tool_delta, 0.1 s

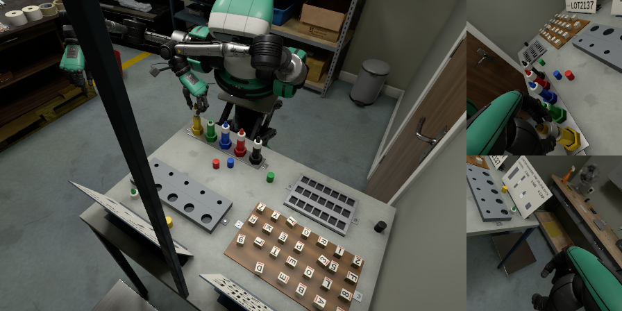R -499 576 830, 0 100 0, 0 0 -100, 17, tips 15 24 124, 15 69 125, 6 43 74, -10 40 66, -22 39 60. L -120 652 814, 1 100 2, -83 -1 56, 20, tips 15 -28 124, 24 -62 125, 6 -64 125, -10 -42 56, -22 -41 51. Base. Camera 1639, 2 75 67, 100 -3 0

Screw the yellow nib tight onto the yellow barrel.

R500500500500500500501t500500500i500500500m500500500r500500500l500500500 L500500508501499500485t502486497i499507498m501506497r500500501l501501501 B500500500
